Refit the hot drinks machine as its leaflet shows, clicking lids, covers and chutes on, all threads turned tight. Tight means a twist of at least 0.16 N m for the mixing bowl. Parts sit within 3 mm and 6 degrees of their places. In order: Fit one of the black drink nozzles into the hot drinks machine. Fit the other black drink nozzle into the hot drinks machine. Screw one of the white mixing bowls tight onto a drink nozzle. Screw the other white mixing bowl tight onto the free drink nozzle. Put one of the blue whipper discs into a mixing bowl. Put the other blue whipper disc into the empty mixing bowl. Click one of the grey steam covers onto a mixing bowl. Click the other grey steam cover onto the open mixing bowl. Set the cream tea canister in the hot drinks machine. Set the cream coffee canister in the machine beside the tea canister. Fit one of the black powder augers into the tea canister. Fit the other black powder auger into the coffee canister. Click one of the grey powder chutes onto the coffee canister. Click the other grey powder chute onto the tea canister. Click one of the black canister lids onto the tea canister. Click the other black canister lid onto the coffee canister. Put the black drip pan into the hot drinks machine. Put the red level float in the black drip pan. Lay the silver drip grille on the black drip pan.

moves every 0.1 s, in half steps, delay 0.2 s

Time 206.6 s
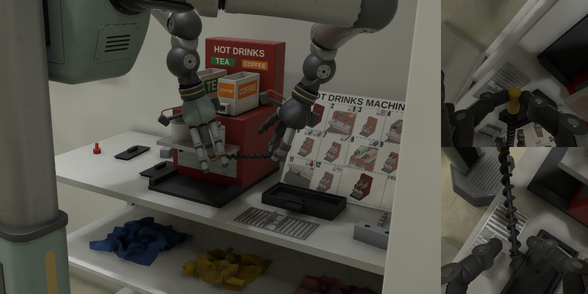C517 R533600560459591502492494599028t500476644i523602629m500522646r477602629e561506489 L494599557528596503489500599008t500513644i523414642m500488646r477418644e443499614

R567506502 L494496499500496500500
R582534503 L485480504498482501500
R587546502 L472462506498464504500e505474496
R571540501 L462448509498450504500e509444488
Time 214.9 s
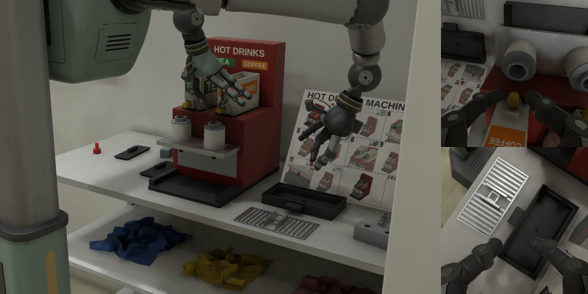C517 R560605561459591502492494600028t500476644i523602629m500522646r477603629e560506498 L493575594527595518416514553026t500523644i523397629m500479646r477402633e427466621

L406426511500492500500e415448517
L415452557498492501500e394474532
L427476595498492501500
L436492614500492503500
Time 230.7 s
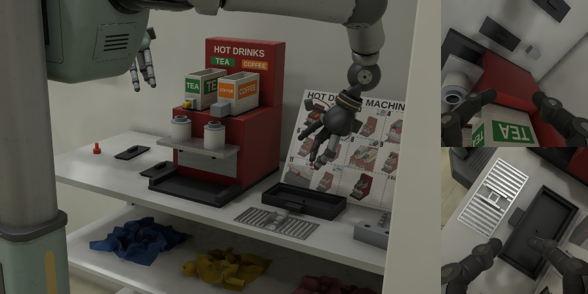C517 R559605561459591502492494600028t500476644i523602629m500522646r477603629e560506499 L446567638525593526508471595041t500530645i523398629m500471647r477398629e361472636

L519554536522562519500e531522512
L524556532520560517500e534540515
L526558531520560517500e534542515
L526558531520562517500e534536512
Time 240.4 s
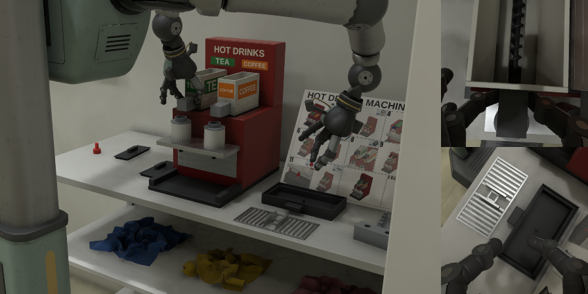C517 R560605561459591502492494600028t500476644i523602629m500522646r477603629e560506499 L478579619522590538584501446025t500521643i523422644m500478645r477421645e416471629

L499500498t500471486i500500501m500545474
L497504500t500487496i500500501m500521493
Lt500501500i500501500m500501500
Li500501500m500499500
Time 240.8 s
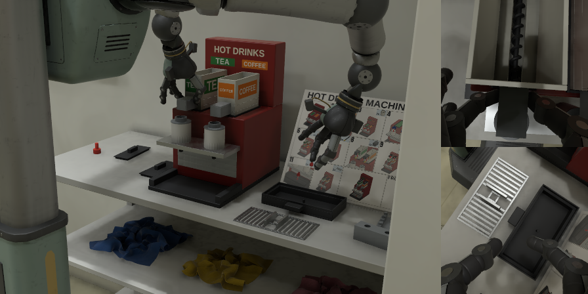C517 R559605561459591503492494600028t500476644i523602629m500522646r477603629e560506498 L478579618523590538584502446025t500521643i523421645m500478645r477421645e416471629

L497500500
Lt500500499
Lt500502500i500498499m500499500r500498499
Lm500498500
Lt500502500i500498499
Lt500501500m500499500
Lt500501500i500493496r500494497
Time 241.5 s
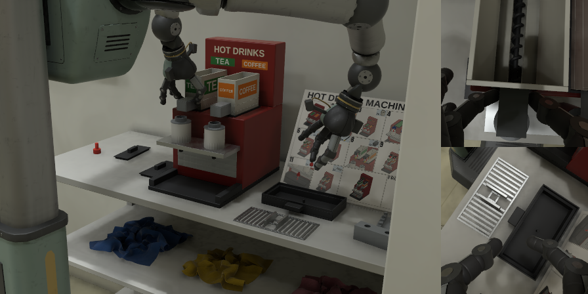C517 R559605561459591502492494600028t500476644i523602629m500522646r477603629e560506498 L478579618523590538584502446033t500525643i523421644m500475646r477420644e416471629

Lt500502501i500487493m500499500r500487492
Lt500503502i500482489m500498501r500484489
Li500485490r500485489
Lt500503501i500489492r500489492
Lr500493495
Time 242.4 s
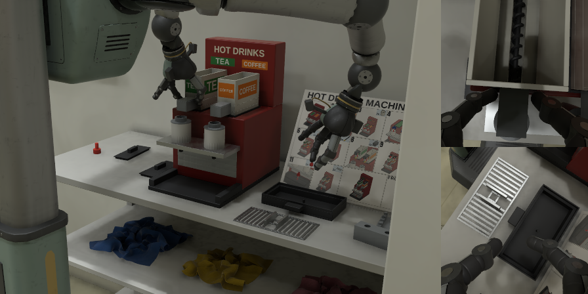C517 R559605561459591502492494600028t500476644i523602629m500522646r477603629e560506498 L478579618523590538584501446040t500529645i523399630m500472647r477398630e416471629

L475460476496490495500t500498500m500502500
L465468487488472491500t500495500m500505500
L458486504482452486500m500505500e458494517
L456498515478442481500t500495500m500505500
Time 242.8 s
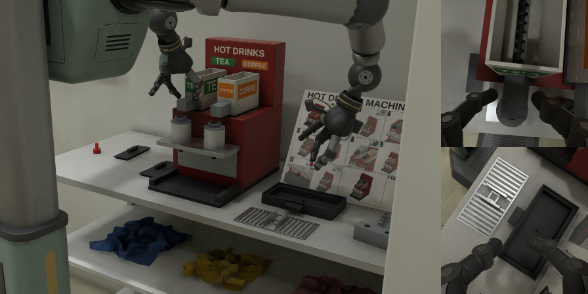C517 R559605561459591503492494599028t500476644i523602629m500522646r477603629e560506498 L474574615522590537589496455037t500528645i523397629m500474647r477400631e413468630

L459500519478440481500t500495500m500504500
L459502519478442484500t500492498i500501501m500512496r500499499
L459502519478442484500t500499500i500501500m500501500r500498498
L458500517480440483500t500497499m500505499
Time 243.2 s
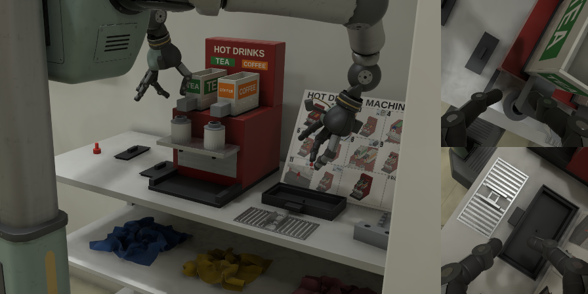C517 R559605561459591502492494600028t500476644i523602629m500522646r477603629e560506498 L466574618520593532598481494027t500524645i523397629m500479647r477400631e404469633

L458500517481440484500t500501501i500499499m500496502r500496497
L462502519480440487500i500496496e448512511
L465504524479440488500i500496496r500497497e449512509
L470508527482440489500i500496496r500499499e453516508
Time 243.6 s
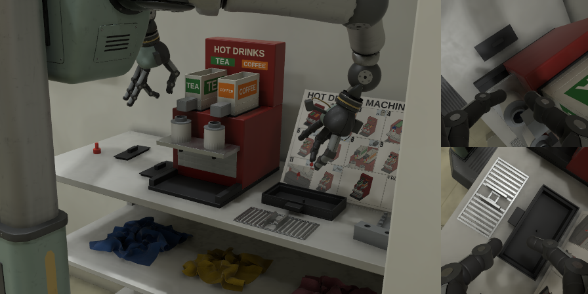C517 R559605561459591502492494600028t500476644i523602629m500522646r477603629e560506498 L457574622518595526587472541021t500521644i523401632m500482646r477399631e390472637

L473512528482438489500e458522507
L477514530481438492500e465524507
L480514533481438492500e468522504
L481516534482438493500
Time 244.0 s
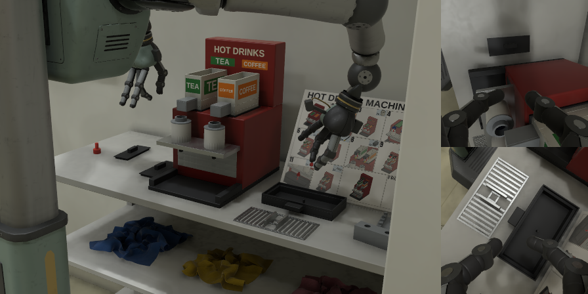C517 R559605561459591502492494600028t500476644i523602629m500522646r477603629e560506498 L451576628515597520556475579024t500522645i523400632m500480647r477397629e380476639

L481516534482438493500
L481516534485438494500
L481516534484438495500
L481516534485438496500
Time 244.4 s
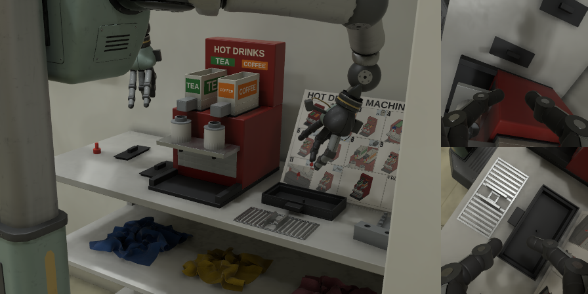C517 R559605561459591502492494600028t500476644i523602629m500522646r477603629e560506498 L447581637512598513505487599024t500522645i523400632m500480647r477397629e371482640

L481516534485438496500e490510500
L481516534486438498500e493510500
L482516536484438499500
L480526543486438501500
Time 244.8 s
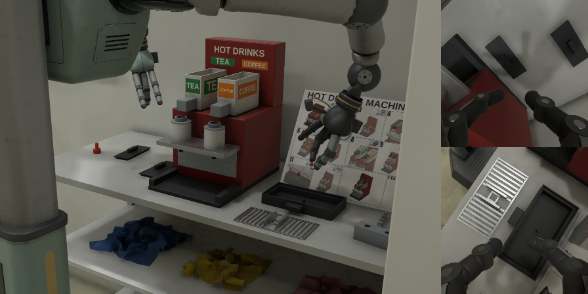C517 R559605561459591502492494600028t500476644i523602629m500522646r477603629e560506498 L443584643510599507464497593024t500522645i523400632m500480647r477397629e368484640

L474538555486440501500
L467558570488448501500
L463574581491458502500
L463584583496470501500
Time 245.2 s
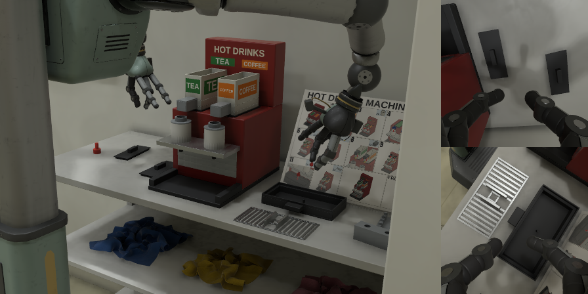C517 R559605561459591502492494600028t500476644i523602629m500522646r477603629e560506498 L438594656508600499423507563024t500522645i523400632m500480647r477397629e366492640

L463584583497480500500e529542506
L463584581497484500500e541544504
L468580574498486501500
L476572551500490500500
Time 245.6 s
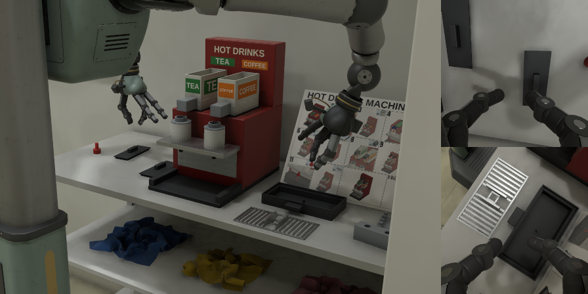C517 R559605561459591502492494600028t500476644i523602629m500522646r477603629e560506498 L430610673507600496413508549024t500522645i523400632m500480647r477397629e369499641

L488554524
L495530506503498500500
hold
L500498497500500500500
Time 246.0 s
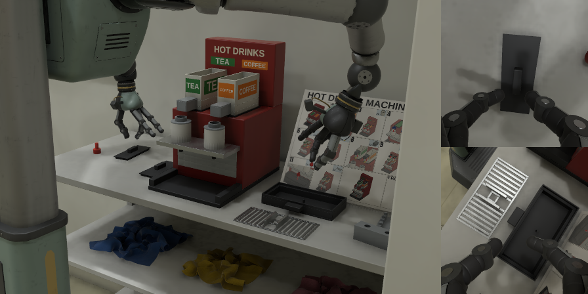C517 R559605561459591502492494600028t500476644i523602629m500522646r477603629e560505498 L426625682507600496410509543024t500522645i523400632m500480647r477397629e376509641

hold
L499498498
hold
hold
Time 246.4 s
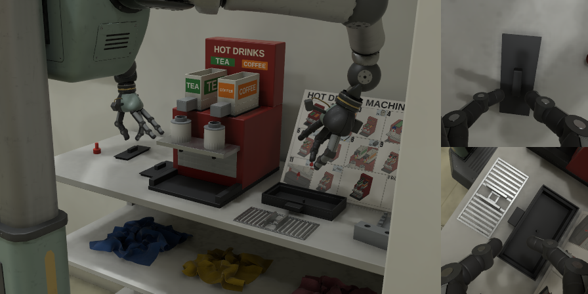C517 R559605561459591502492494600028t500476644i523602629m500522646r477603629e560505498 L426625682507600496410508543024t500522645i523400632m500480647r477397629e378510640

L499496496
hold
L500496497
hold
hold
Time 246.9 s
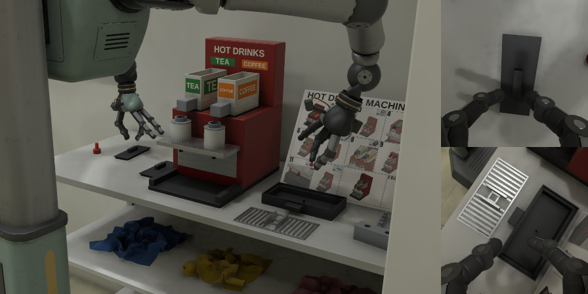C517 R559605561459591502492494600028t500476644i523602629m500522646r477603629e560505498 L427625682507600496410508543024t500522645i523400632m500480647r477397629e377510641

hold
L499518498
L499538498t500498500i500497498m500502500
L499548498t500495500m500505500
L500542500
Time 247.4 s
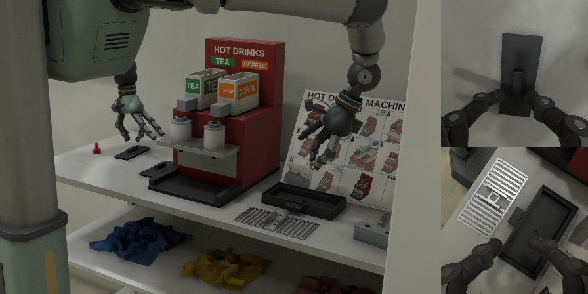C517 R559605561459591502492494600028t500476644i523602629m500522646r477603629e560505498 L427628682507600496410508543024t500522645i523400631m500480647r477397629e378510640

L499524498t500495500m500505500
Lt500495500m500505500
Lt500496500m500505500
Lt500495500m500503500
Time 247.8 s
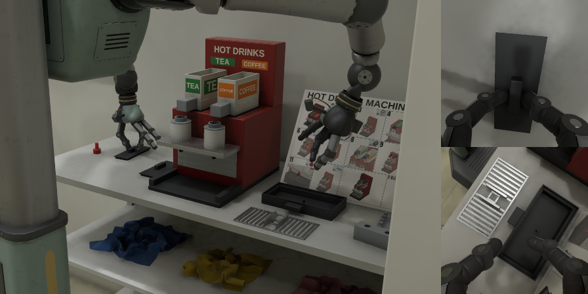C517 R559605561459591502492494599028t500476644i523602629m500522646r477603629e560505499 L427634682507600496410508543014t500517645i523398629m500485647r477397629e382516639

Lt500495500m500501499
Lt500492496i500502502m500515493r500502502
Lt500483491i500506505m500529484r500506505
Lt500476486m500539475
L500496497t500477487i500506505m500537476r500506505
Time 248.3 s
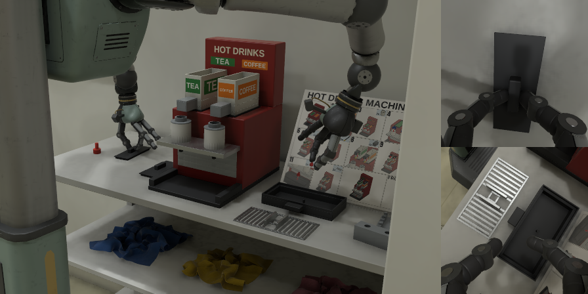C517 R559605561459591502492494600028t500476644i523602629m500522646r477603629e560506499 L427635682507600496410508543009t500514645i523398630m500487647r477398629e382516639

L501472494i500506505m500537477r500506505
L502442493t500478488i500506505r500506505
L511418484i500507505r500507505
L521406472500502500500
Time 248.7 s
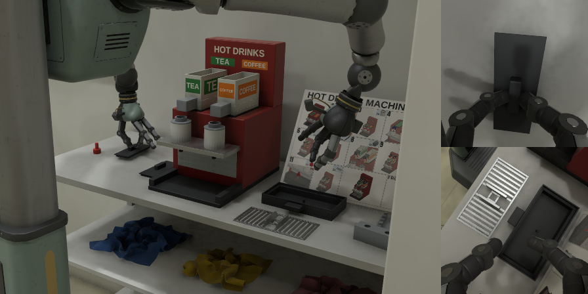C517 R559605561459591502492494600028t500476644i523602629m500522646r477603629e560506498 L427631682507600496410508543007t500513644i523405636m500488646r477405635e381515640

L529396463500504500500
L531392459500504500500i500503502r500503502e486442505
L533388457i500503502r500504502e492440503
L533390457498504501500
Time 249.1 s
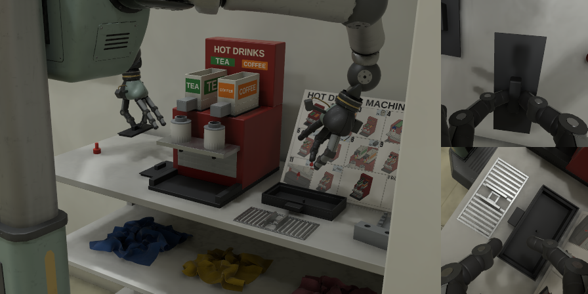C517 R559605561459591502492494600028t500476644i523602629m500522646r477603629e560505498 L432610676507600496411508545007t500513644i523411640m500488646r477411640e374504641

L535390456
L535390456500504500500r500504502e510444497
L536390455e518430494
L538394451498504501500r500505502e526426491
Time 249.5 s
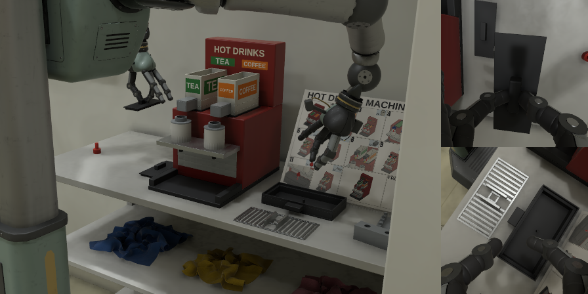C517 R559605561459591502492494600028t500476644i523602629m500522646r477603629e560505499 L440586667507600496412508547007t500513644i523414642m500488646r477415642e371492641

L549402445497504500500e539430488
L560414440e551430484
L571430434500502500500r500503501e564444485
L581442431500504500500e576450481
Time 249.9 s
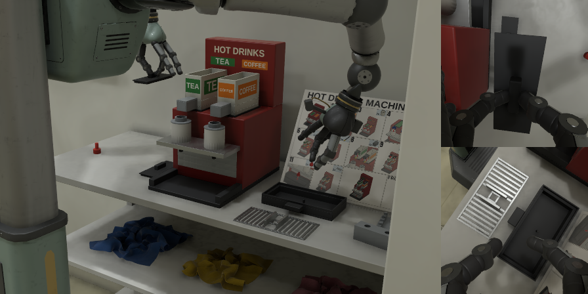C517 R559605561459591502492494600028t500476644i523602629m500522646r477603629e560506498 L450564656507600496413508549007t500513644i523414642m500488646r477420644e375476639

L590456437498504501500e589456475
L599466445500504500500e600470472
L605478456499504498500e604488472
L602488466499504498500
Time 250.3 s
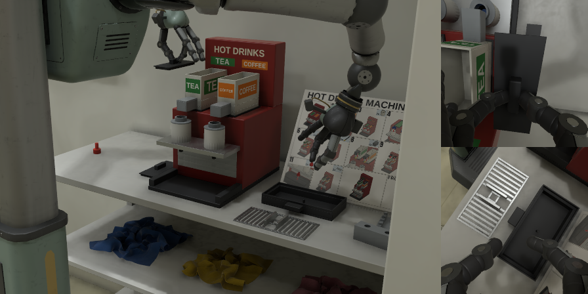C517 R559605561459591502492494600028t500476644i523602629m500522646r477603629e560506499 L469553643507600496414508551007t500513644i523414642m500488646r477422645e390464635

L574504479
L542516489
L512512496
L497502500
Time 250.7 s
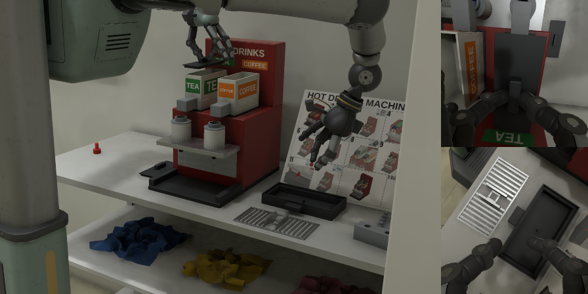C517 R560605561459591502492494599028t500476644i523602629m500522646r477603629e560506498 L489552637506600495416508553007t500513644i523414642m500488646r477422645e410462629

hold
hold
L494504499487500490500
L491508502477498482500
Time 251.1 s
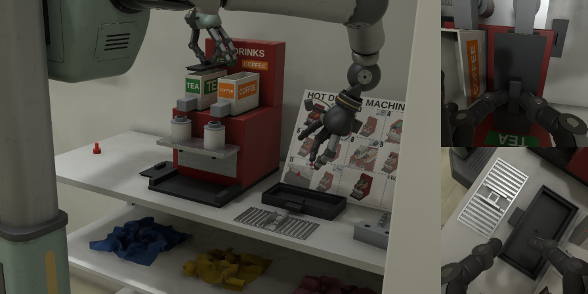C517 R559605561459591502492494599028t500476644i523602629m500522646r477603629e560506498 L490553637507600495416508553007t500513644i523414642m500488646r477422645e412464629

L486510505482498489500
L490510503
L497504500499500498500
L500500503
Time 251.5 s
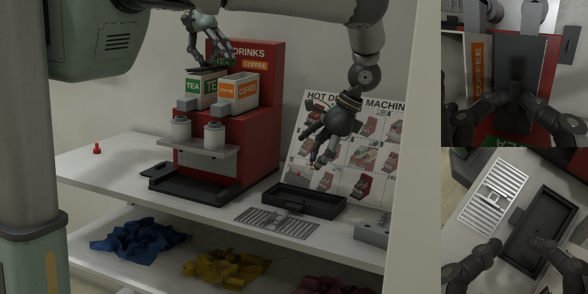C517 R559605561459591502492494600028t500476644i523602629m500522646r477603629e560506498 L489555637515598484416521550007t500513644i523414642m500488646r477422645e405468633

L499498506
L499500508504500502500
L498504504512500509500
L500506497517500512500
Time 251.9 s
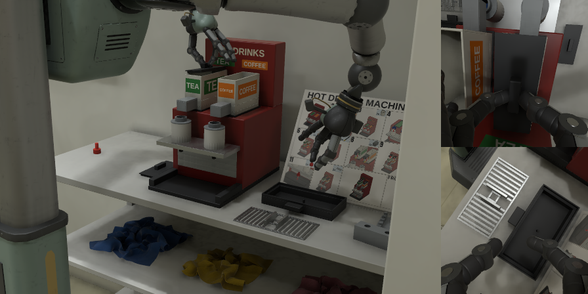C517 R560605561459591503492494599028t500476644i523602629m500522646r477603629e560506498 L489556638515598484416521551007t500513644i523414642m500488646r477422645e405469633

L501510494516500511500
L499512496509500506500
L498514497504500502500
L496520498
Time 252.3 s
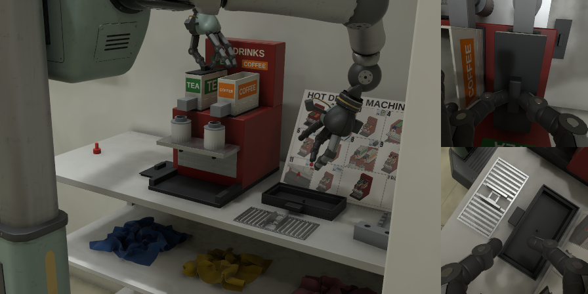C517 R559605560459591503492494599028t500476644i523602629m500522646r477603629e560506498 L490557637507600494415509552007t500513644i523414642m500488646r477422645e411467630

L496526498
L496532498
hold
hold
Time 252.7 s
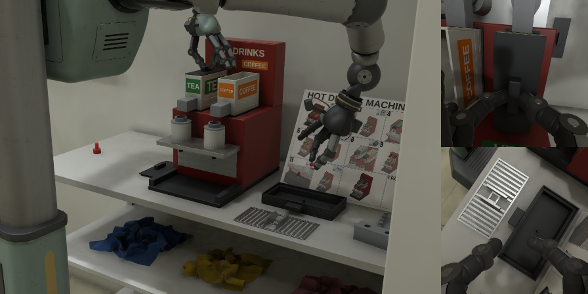C517 R559605560459591503492494599028t500476644i523602629m500522646r477603629e560506499 L489558637507600496415508552007t500512643i523414642m500488646r477422645e412467630

hold
L496510498500500500500
L496492498e498490497
L496490498
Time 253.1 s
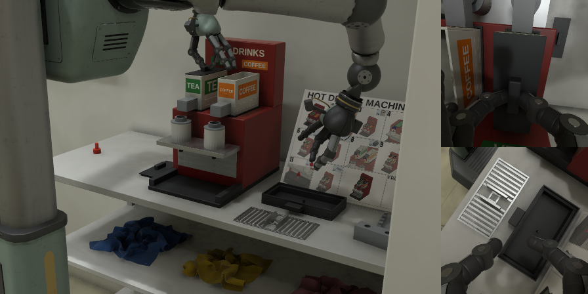C517 R559605560459591502492494599028t500476644i523602629m500522646r477603629e560506499 L490558637507600497415508552007t500513643i523414642m500488646r477422645e413467630

hold
hold
L495492496
L496494498t500481491m500529484
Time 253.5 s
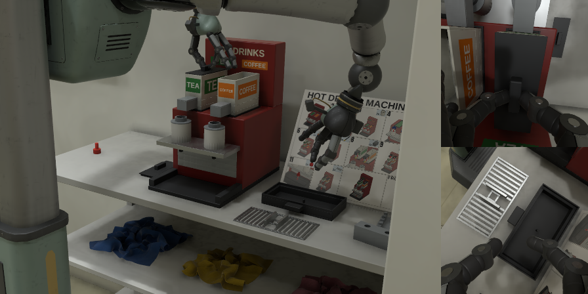C517 R560605561459591502492494600028t500476644i523602629m500522646r477603629e560506498 L490557637507600496415508552007t500514643i523414642m500489646r477422645e412466629

L497500500t500492497m500512495
L497504500t500501500m500500501
Lm500499500
Lt500501500
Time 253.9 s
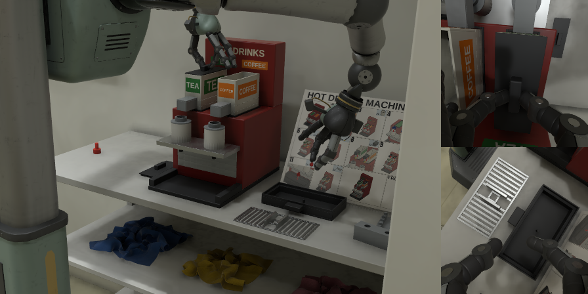C517 R559605561459591502492494600028t500476644i523602629m500522646r477603629e560506498 L490557637507600496415508552008t500514644i523414642m500488646r477422645e412466629

Lm500500499
Lt500502499i500499499m500498499r500498499
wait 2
Lt500501500
Li500496498m500498500r500494497
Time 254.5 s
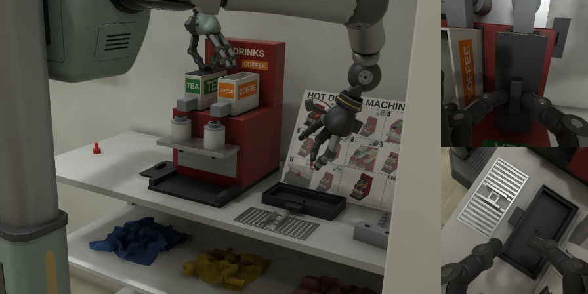C517 R559605561459591502492494600028t500476644i523602629m500522646r477603629e560506498 L490557637507600496415508552014t500517644i523414642m500486646r477422644e412466629

Lt500501501i500490493r500488494
Li500489492m500498501r500486492
Lt500501501i500491492m500498501r500484490
Lt500501501i500492493r500488492
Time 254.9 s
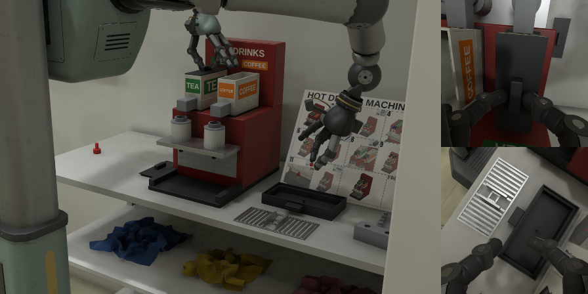C517 R559605561459591502492494600028t500476644i523602629m500522646r477603629e560506498 L490557637507600496415508552017t500518644i523407637m500484646r477414641e412466629

Li500493494r500492494
Lt500501501i500494495
L496500501i500497498r500498498
L493502500i500496497
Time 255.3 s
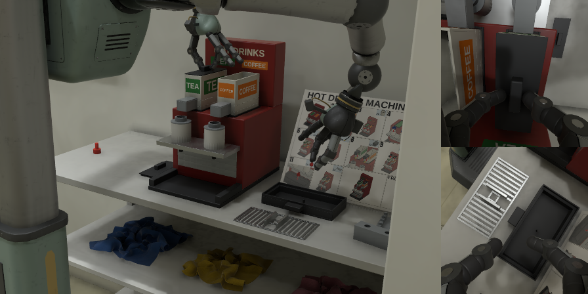C517 R559605561459591502492494599028t500476644i523602629m500522646r477603629e560506498 L490557637507600496415508552019t500519644i523402634m500482647r477400632e412466629

Lt500502501i500498498
Li500499499r500497497
Li500499499
Lt500503501
L495486504t500504502r500496496
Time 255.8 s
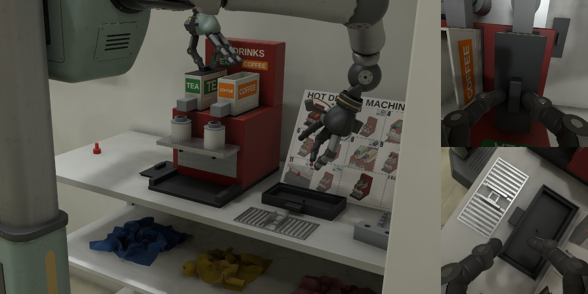C517 R559605561459591502492494600028t500476644i523602629m500522646r477603629e560506498 L489557637507600496415508552018t500518644i523400632m500482647r477401632e412466630

L494456509
L479440518502506499500t500503500i500497497m500498500
L447452533502518499500
L412476536502530499500
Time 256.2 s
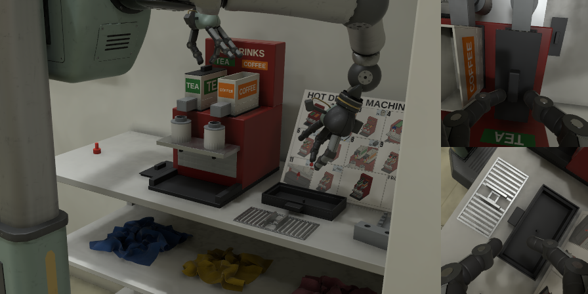C517 R560605561459591502492494599028t500476644i523602629m500522646r477603629e560506498 L488550639507600497416508554021t500521646i523400632m500482647r477401632e409462629

L386502528503540500500i500496496e407486520
L378524517504548499500i500497497e403494518
L383536511504556499500e405504514
L404542505504562499500
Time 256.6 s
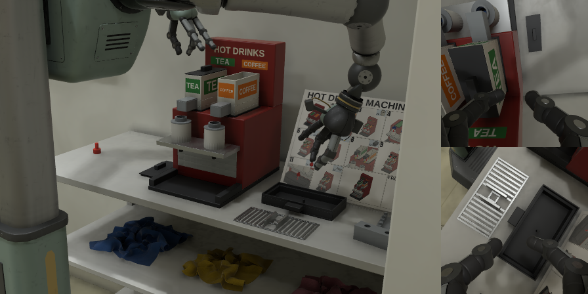C517 R559605561459591502492494600028t500476644i523602629m500522646r477603629e560505498 L469548645507600497431507572024t500522645i523400632m500480647r477401632e395459632

L438548501506566501500i500497498
L467554500506566501500
L488558497506566501500i500496496e508534514
L498558494504566502500i500498498e519536516
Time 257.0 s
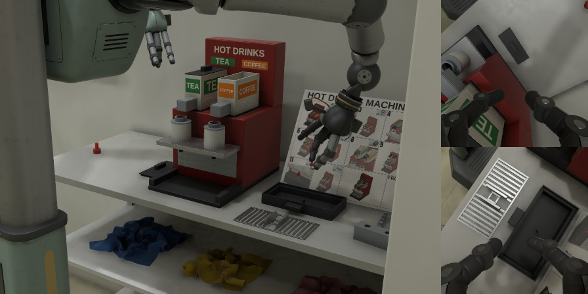C517 R559605561459591502492494600028t500476644i523602629m500522646r477603629e560506499 L451560646506600497479504598024t500522645i523400631m500480647r477401632e377462634

L500558493503568500500e519542516
L501558494504566499500e520538513
L501558494504566499500e521538512
L501556494504566499500e523540510
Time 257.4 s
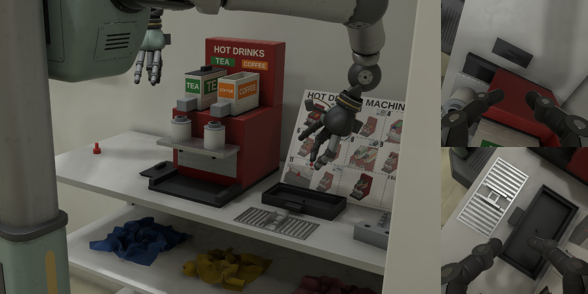C517 R559605561459591502492494600028t500476644i523602629m500522646r477603629e560505499 L451572646504600497523502597024t500522645i523398629m500480647r477401632e380468637

L500558493504568499500e523536508
L501558492504568499500
L501558494503566500500e526532505
L501558494503566500500e522540506
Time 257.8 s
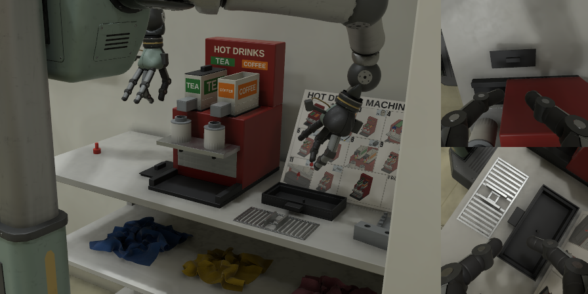C517 R559605561459591502492494600028t500476644i523602629m500522646r477603629e560506499 L451585644503600498568500574024t500522645i523397629m500480647r477401632e383476639

L500558493503568500500e524540505
L499556496503566500500e522542503
L499558496503568500500e524540502
L501560494502568499500e523544500
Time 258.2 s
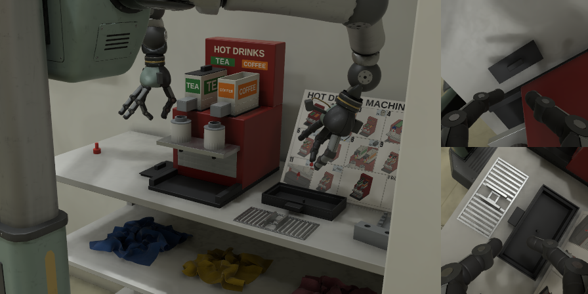C517 R559605561459591502492494600028t500476644i523602629m500522646r477603629e560506498 L452598643501600499595499532024t500522645i523397629m500480647r477401632e388483640

L501558494502566499500e520544500
L501558494503566500500e522546499
L501556494503566500500e523546498
L498558494501556502500e519548496
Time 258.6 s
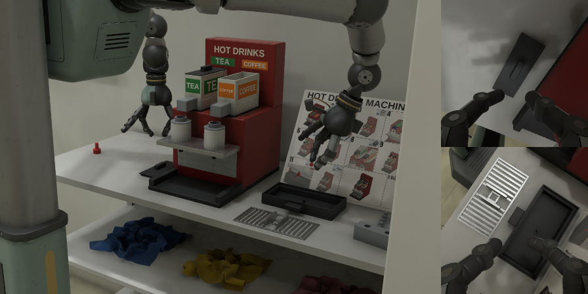C517 R559605561459591502492494600028t500476644i523602629m500522646r477603629e560505498 L453611642500600499598500481024t500522645i523397629m500480647r477401632e392492641

L500554497502534499500e516546495
L498544497502516499500e509542496
L497520500e500524497
Le502512499
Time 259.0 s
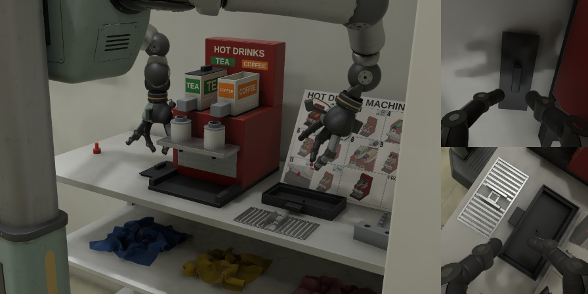C517 R559605561459591502492494600028t500476644i523602629m500522646r477603629e560506498 L453624642499600500586500449024t500522645i523397629m500480647r477401632e396502640

hold
hold
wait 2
L499498498
hold
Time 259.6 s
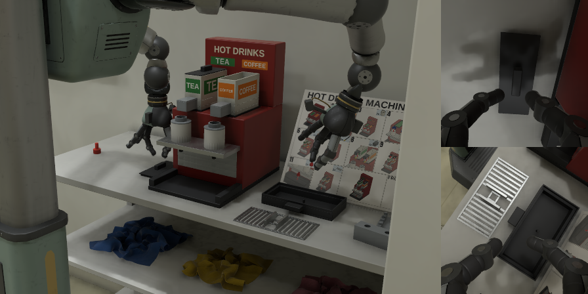C517 R559605561459591502492494600028t500476644i523602629m500522646r477603629e560505498 L453625642500600500585500448024t500522645i523397629m500480647r477401632e395505640

hold
L499498498
hold
L499500498
L497516500
L498534501t500498500m500502500r500496497
L500542500t500495500m500505500
L500542500
